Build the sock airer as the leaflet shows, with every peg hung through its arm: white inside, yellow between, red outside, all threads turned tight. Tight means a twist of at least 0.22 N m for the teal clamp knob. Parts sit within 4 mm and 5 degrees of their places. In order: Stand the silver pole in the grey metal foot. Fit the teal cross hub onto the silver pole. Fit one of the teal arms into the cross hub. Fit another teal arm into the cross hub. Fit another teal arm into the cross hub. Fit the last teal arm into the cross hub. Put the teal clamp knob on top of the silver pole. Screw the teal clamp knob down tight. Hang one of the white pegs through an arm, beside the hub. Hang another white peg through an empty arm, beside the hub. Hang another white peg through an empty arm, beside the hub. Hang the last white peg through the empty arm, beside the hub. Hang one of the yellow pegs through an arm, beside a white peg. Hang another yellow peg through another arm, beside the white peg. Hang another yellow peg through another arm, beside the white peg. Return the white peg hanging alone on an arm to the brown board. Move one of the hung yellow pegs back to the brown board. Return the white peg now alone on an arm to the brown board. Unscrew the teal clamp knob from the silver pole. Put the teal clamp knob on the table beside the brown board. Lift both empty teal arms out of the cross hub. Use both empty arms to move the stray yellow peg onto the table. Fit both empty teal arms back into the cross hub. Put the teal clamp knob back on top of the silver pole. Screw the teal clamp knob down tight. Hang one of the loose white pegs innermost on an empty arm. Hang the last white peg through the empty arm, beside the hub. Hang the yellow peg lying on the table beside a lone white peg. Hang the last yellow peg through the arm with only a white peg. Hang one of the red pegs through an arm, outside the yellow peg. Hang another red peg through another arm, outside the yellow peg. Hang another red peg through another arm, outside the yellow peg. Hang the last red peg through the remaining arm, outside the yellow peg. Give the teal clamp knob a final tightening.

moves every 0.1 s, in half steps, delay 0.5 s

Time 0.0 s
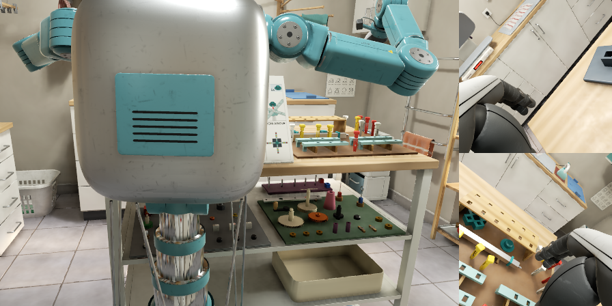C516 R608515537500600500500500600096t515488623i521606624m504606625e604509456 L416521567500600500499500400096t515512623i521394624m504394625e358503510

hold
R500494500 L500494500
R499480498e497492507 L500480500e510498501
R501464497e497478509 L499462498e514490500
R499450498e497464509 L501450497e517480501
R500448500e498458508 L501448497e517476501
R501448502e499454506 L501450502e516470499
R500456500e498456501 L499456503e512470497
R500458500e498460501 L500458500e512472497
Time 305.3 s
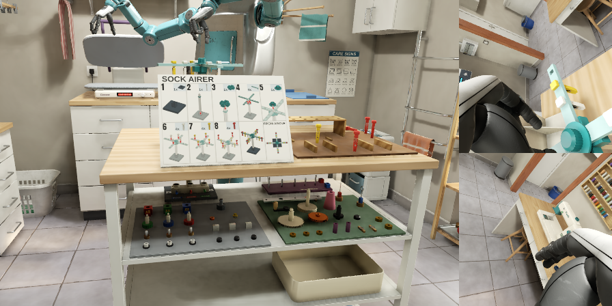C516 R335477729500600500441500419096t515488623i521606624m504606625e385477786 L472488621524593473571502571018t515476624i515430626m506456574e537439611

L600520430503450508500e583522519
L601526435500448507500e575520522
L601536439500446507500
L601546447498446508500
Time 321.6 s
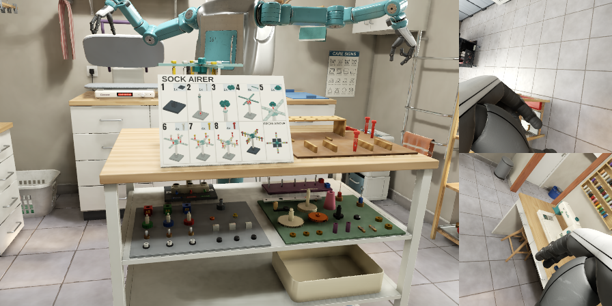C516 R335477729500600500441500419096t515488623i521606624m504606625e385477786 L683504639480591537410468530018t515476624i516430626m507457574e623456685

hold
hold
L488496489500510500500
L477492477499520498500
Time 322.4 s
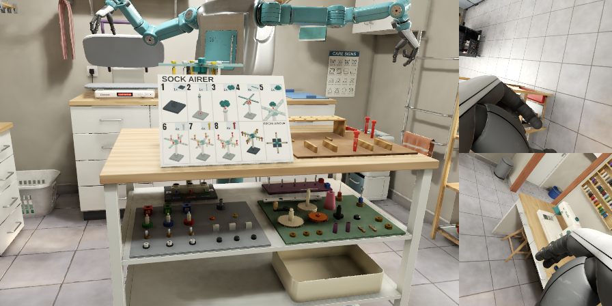C516 R335477729500600500441500419096t515488623i521606624m504606625e385477786 L687505642480591536409469526018t515476624i516430626m507457574e623456682

L426476432494570499500e499508513
L423476431494570499500e499512503
L423474431494570499500
L424474433493572500500
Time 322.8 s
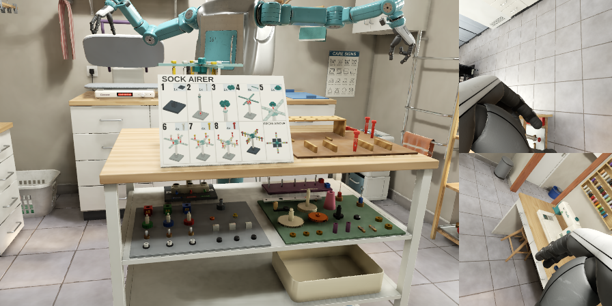C516 R335477729500600500441500419096t515488623i521606624m504606625e385476786 L678502634493592539419472551018t515476624i516430626m507457574e623457687

L422476437494572502500
L419478444494570502500
L410482452495570503500
L402486462495570503500e499520484
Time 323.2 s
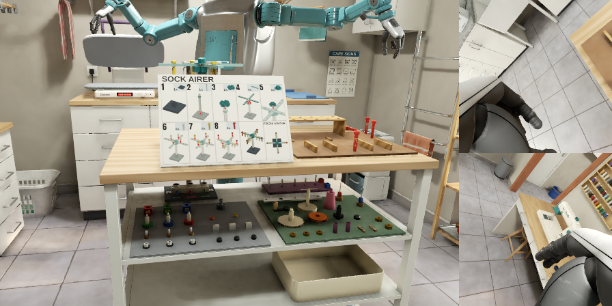C516 R335477729500600500441500419096t515488623i521606624m504606625e385477786 L663496619513593534454475585018t515476624i516430626m507457574e623458690

L391490474494570506500
L381496488496570505500
L377502503496566505500
L376506513496560505500
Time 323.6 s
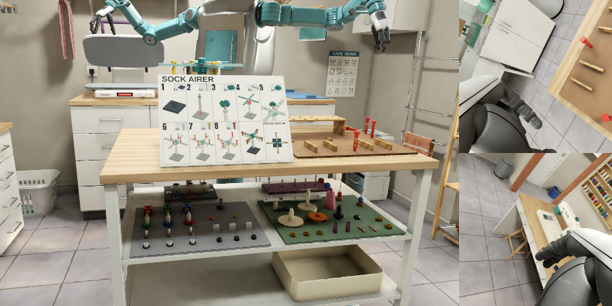C516 R335477729500600500441500419096t515488623i521606624m504606625e385476786 L647492606528594519503479598018t515476624i516430626m507457574e623459688

L375508519499558506500e498518501
L375508521500556507500e498518489
L375510521500556507500e498516482
L376510523500556507500e498510475
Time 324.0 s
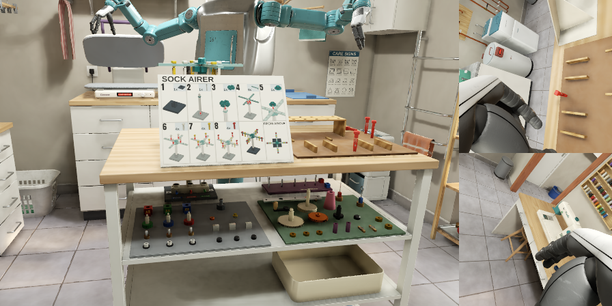C516 R335477729500600500441500419096t515488623i521606624m504606625e385476786 L623490601531595501552483584018t515476624i516430626m507457574e623462686

L376510523502556506500e499506467
L377510522502554506500e497500452
L376510520502554506500e495494443
L376510520502556506500e492492431
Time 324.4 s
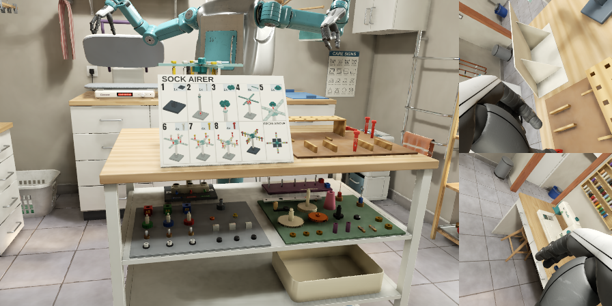C516 R335477729500600500441500419096t515488623i521606624m504606625e385477786 L597491604525596487582486556018t515476624i516430626m507457574e622466686

L376510520502556506500e487486420
L376510520503556505500e479480408
L375508519503556505500
L377508517503556505500
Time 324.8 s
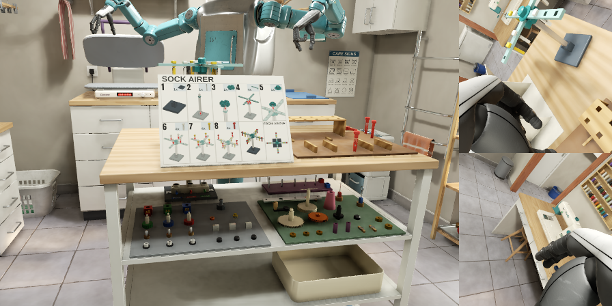C516 R335477729500600500441500419096t515488623i521606624m504606625e385477786 L571493609515596478598489519018t515476624i516430626m507457574e622467679

L377510517503556505500
L375510519503554505500
L375510519505554504500
L377510517505554504500
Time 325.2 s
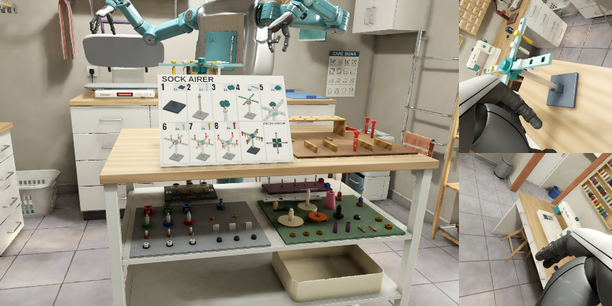C516 R335476729500600500441500419096t515488623i521606624m504606625e384477786 L544495613503597476597492478018t515476624i516430626m507457574e619464662

L385510515505552504500e391462412
L396508514502546503500e389472428
L416504511502538503500e405484448
L435506510502530503500e421494464
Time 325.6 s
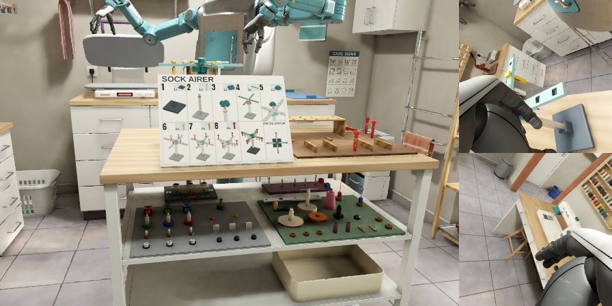C516 R335477729500600500441500419096t515488623i521606624m504606625e385477786 L518497617491598480580495441018t515476624i516430626m507457574e607456638

L454504507501520502500
L472502504500512500500
L487500502500506500500
L496500501
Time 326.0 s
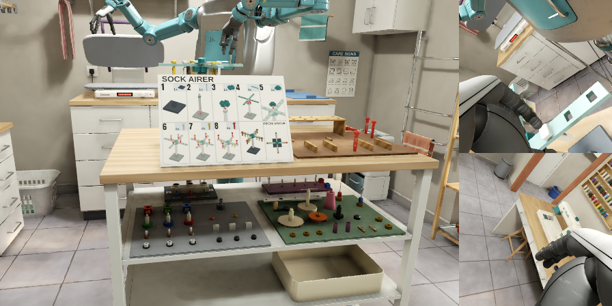C516 R335477729500600500441500419096t515488623i521606624m504606625e385476786 L494499620484598487554498416018t515476624i516430626m507457574e584448619

hold
hold
L509508506
L517520511499498503500
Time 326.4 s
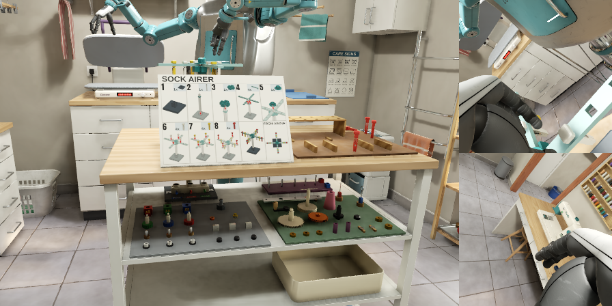C516 R335477729500600500441500419096t515488623i521606624m504606625e385476786 L485499622482598491542500409018t515476624i516430626m507457574e571447613

L517530511
L512534507500498500500
L505530504
L501522502
hold
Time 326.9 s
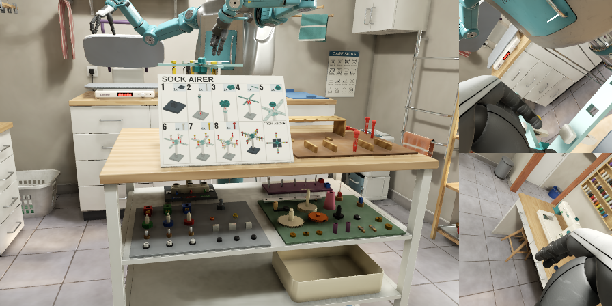C516 R335477729500600500441500419096t515488623i521606624m504606625e385476786 L485500622482598491542500409018t515476624i516430626m507457574e571447613

L500504500
hold
L500500500t500495500i500506500
hold
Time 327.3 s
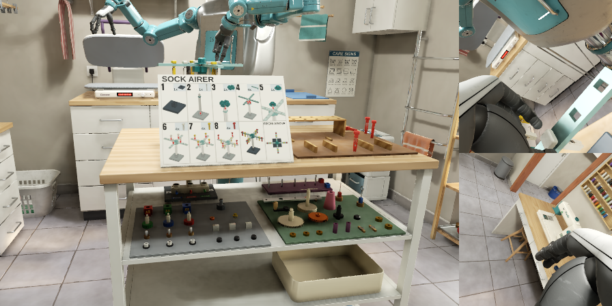C516 R335477729500600500441500419096t515488623i521606624m504606625e385476786 L488506624481598491543500410018t515476624i516430626m507457574e574450614

Li500506500
Lt500496500i500506500
Lt500496500i500506500
Li500507500
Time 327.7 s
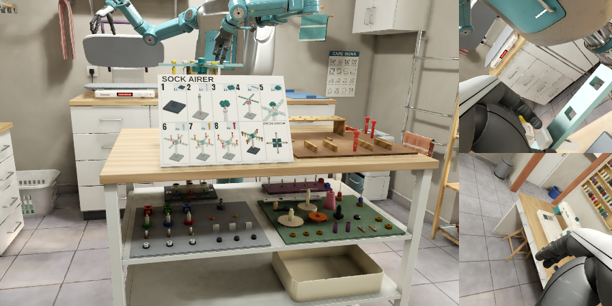C516 R335477729500600500441500419096t515488623i521606624m504606625e385476786 L488508624481598491543500410018t515476624i516430626m507457574e574451614

Lt500498499i500504498
Lt500494498i501507497m500500498
Lt501490497i502510496m500500497
Lt501489497
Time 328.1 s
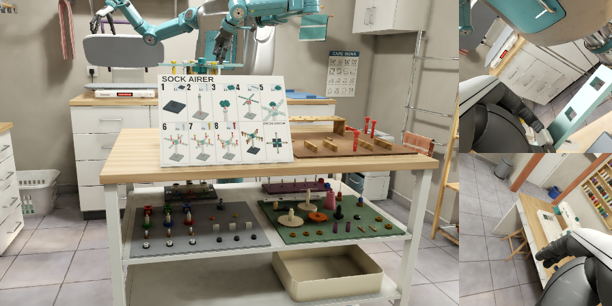C516 R335477729500600500441500419096t515488623i521606624m504606625e385476786 L488508624481598491543500410009t516471624i516437626m507457574e574451614

Lm500500497
Li501510497m500500497
Lm500500497
Lm500500497
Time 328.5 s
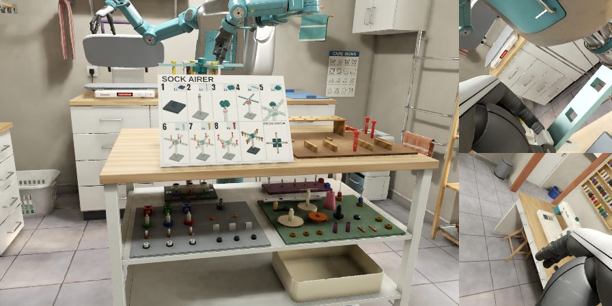C516 R335477729500600500441500419096t515488623i521606624m504606625e385476786 L488508624481598491543500410007t515471624i516440625m507457574e574451614

hold
L500498500m500500497
L500484500
L500466500m500500497
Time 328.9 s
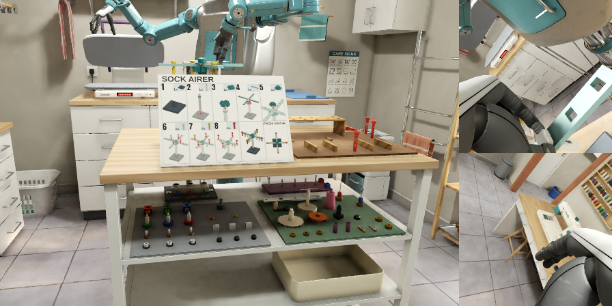C516 R335477729500600500441500419096t515488623i521606624m504606625e385476786 L488508624481598491543500410007t516470624i516440625m507457570e574451614

L500450500
L500440500e502474503
L500434500m500499498e499472503
L503432498e503472505
L521436491500502500500
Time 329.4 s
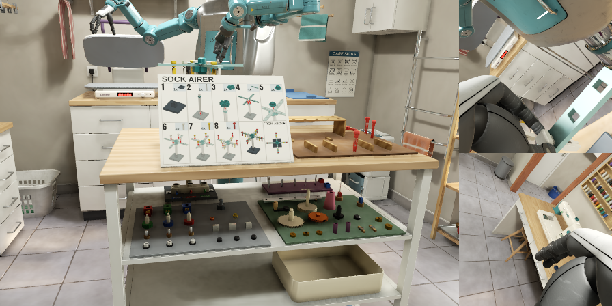C516 R335477729500600500441500419096t515488623i521606624m504606625e385476786 L488505624481598491543500410007t516470624i516440625m507456566e574450614

L544444480500504500500
L574472467500506500500
L598504459500508500500
L604530454500510500500
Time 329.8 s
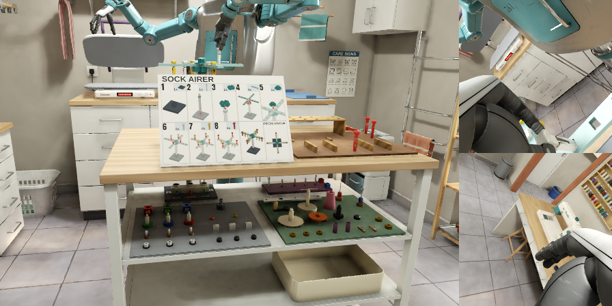C516 R335477729500600500441500419096t515488623i521606624m504606625e385477786 L488493624481598491543500410007t516470624i516440625m507456564e574446614

L604546454499510498500
L601554457501508497500
L599558458501508497500
L596566457499510498500
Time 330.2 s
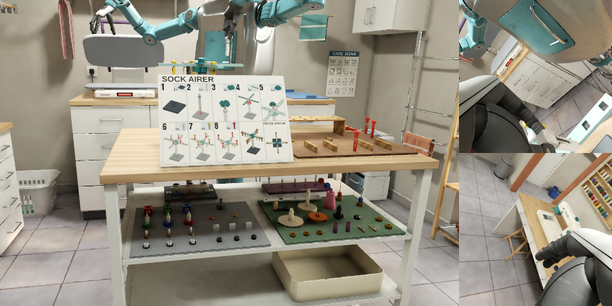C516 R334477729500600500441500419096t515488623i521606624m504606625e384477786 L499484619480598491540500408007t516470624i516440625m507455563e581444618

L591572460499510498500
L584580463499508498500
L576588466499508498500
L568596472499508498500
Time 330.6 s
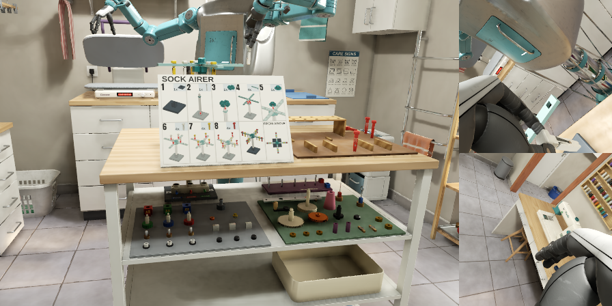C516 R335477729500600500441500419096t515488623i521606624m504606625e384477786 L521493610479598493534500406007t516470624i516440625m507455563e594451625

L555600475499508498500
L543598481499508498500e487506484
L532590486499506498500e482504483
L521572491497506499500
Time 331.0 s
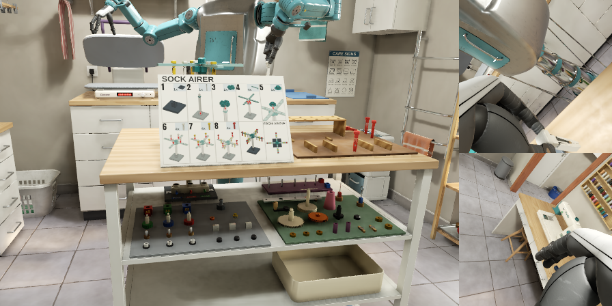C516 R335477729500600500441500419096t515488623i521606624m504606625e384477786 L540509602479598494528500404007t516470624i516440625m507455563e600455630

L514560496
L508542497
L505526497499502498500
hold
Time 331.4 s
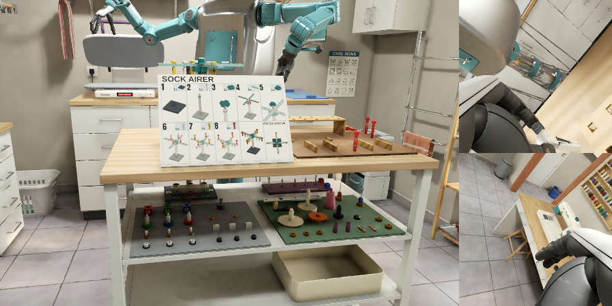C516 R335476729500600500441500419096t515488623i521606624m504606625e385477786 L551529597479598495522500403007t516470624i516440625m507455563e599457629

L500504500
hold
L500500500
hold
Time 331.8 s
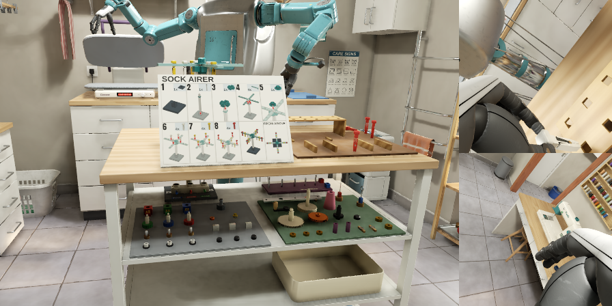C516 R335477729500600500441500419096t515488623i521606624m504606625e385477786 L553541596479598495520499402007t516470624i516440625m507455563e595459626

L500502500500498500500
L500510500501496502500
L503516501501496502500
L502514499
L500512500500498500500
L500510500
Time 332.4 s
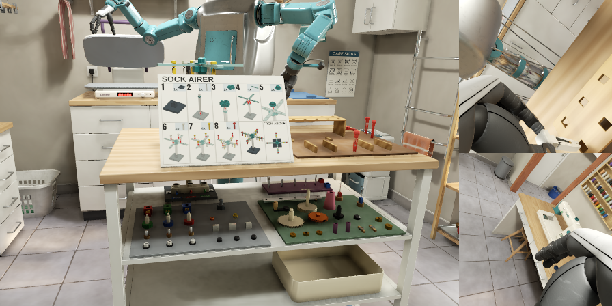C516 R335477729500600500441500419096t515488623i521606624m504606625e385477786 L554542596479598495519499402007t516470624i516440625m507455563e595459626

hold
L500502500
hold
hold
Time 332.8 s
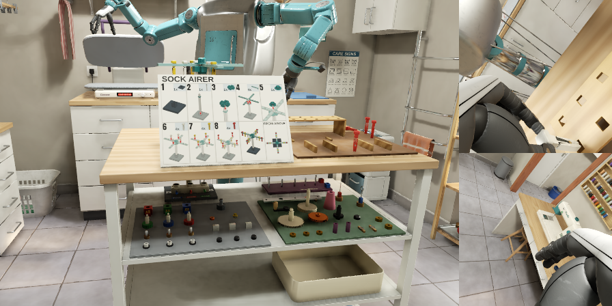C516 R335477729500600500441500419096t515488623i521606624m504606625e385477786 L554544596479598495521499402007t516470624i516440625m507455563e594460625

L500512500
L500526500
L500542500
L500548500
L500548500
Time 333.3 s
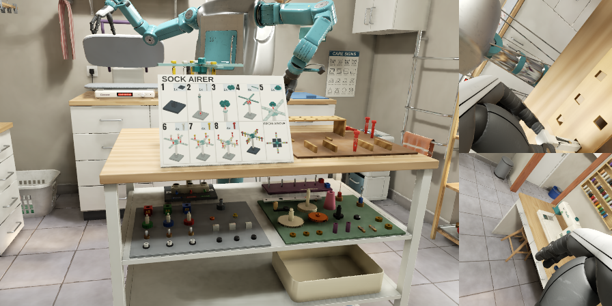C516 R335477729500600500441500419096t515488623i521606624m504606625e385477786 L554546596479598495522499402007t516470624i516440625m507455563e594461625

L501540502
L500530500
L500520500t500490497
hold
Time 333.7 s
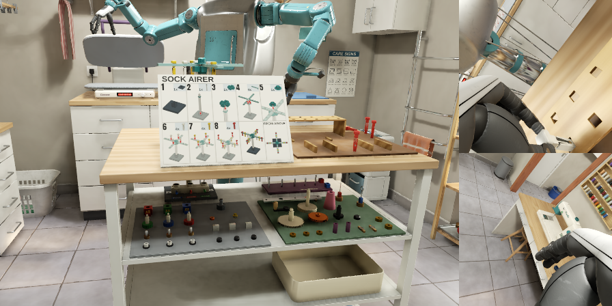C516 R335477729500600500441500419096t515488623i521606624m504606625e385477786 L554550596479598495522500402007t516470624i516440625m507455563e592462624

hold
hold
Lt500492498i501507498
Lt500497499i500502499
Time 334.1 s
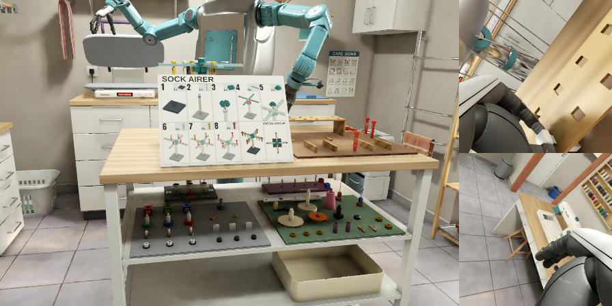C516 R335477729500600500441500419096t515488623i521606624m504606625e385477786 L554559596479598495522500402007t516470624i516440625m507455563e588466622

Lt500501500i500499500
Lt500501500
Lt501502500i500498500
Lt500502500i499497500
Lt500505500i499491500m500500502
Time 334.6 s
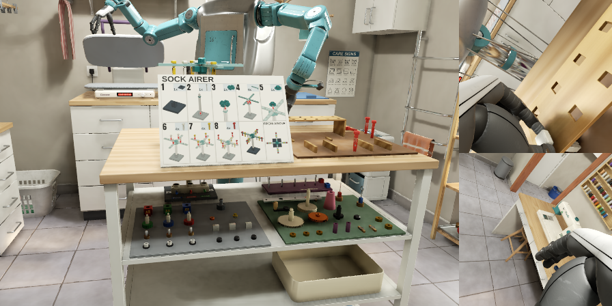C516 R335477729500600500441500419096t515488623i521606624m504606625e385477786 L554560596479598495522500402007t515470624i516440625m507455563e587467621

L500502500t500506500i499489500m500502504
Lt500503500i499488501m500501507
Lt500499500i500490501m500500504
L500502500500502500500t500498500m499500506
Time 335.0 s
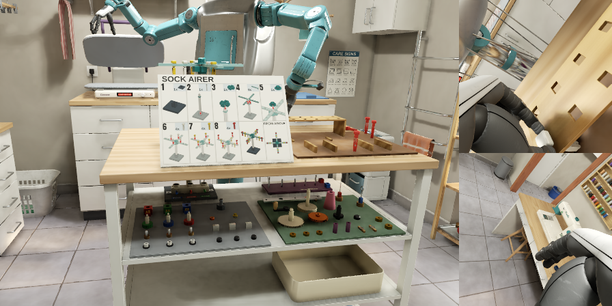C516 R335477729500600500441500419096t515488623i521606624m504606625e385477786 L554560596479598495522500402010t515473624i516440625m507455563e587467621

Lm499500502
Lm500500504
hold
Li500497501
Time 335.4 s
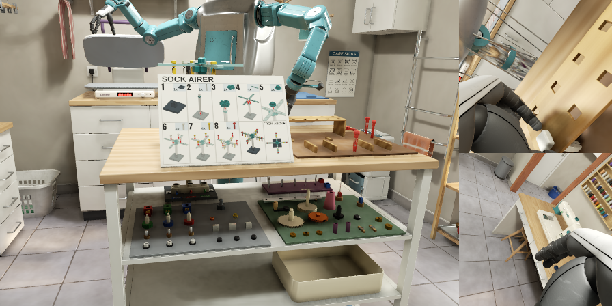C516 R335477729500600500441500419096t515488623i521606624m504606625e385477786 L554560596479598495522500402019t515478624i515432625m507457567e587467621

Li500498501m500500502
L501494502
L501480502i500498501
L496456501500496500500i500501500
L488432501498490501500i500504499
L468416500499480503500
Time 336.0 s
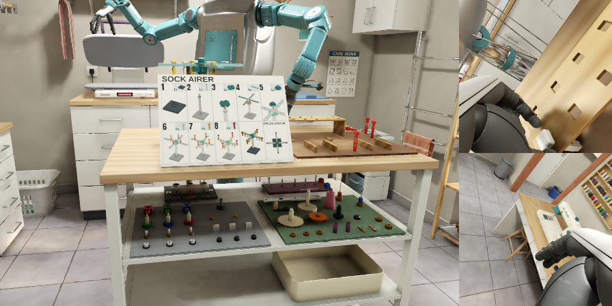C516 R335477729500600500441500419096t515488623i521606624m504606625e385477786 L554560596479598495521500402019t515476624i515428625m507457573e587467621

L444410499501468504500
L427408498499460506500i500501500
L421408497499456506500
L422408499499456506500
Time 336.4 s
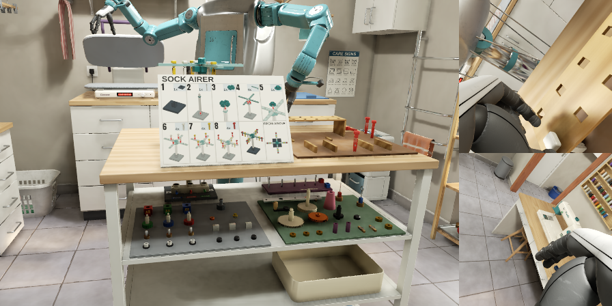C516 R335477729500600500441500419096t515488623i521606624m504606625e385477786 L553556596479598495522500403020t515476624i515426626m507457575e590465623

L422408499499456506500
L421410500496454505500
L419412501496454505500
L415414506496454505500
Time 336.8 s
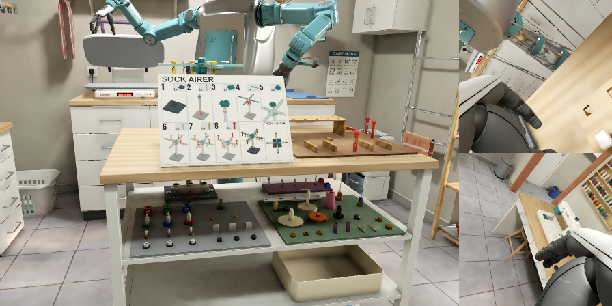C516 R335477729500600500441500419096t515488623i521606624m504606625e385477786 L543537595478597489542499409018t515476624i515430625m507457575e597459628

L411420514496452505500
L404430526496450505500
Re500500500 L399442536496448505500e467478472
L398458549495448503500e453470462
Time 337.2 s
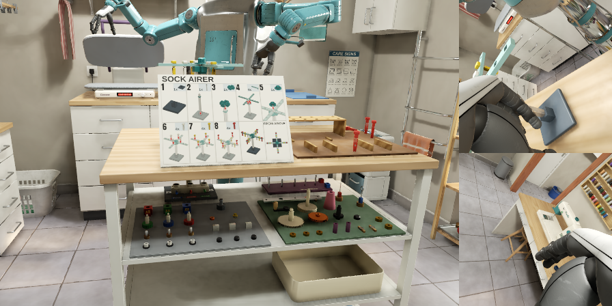C516 R335477729500600500441500419096t515488623i521606624m504606625e385477786 L527518595480596480569499428018t515476624i515430625m507457575e601456631

L399472558495450503500
L402486566495452503500
L404494572495452503500
L405502578494452502500
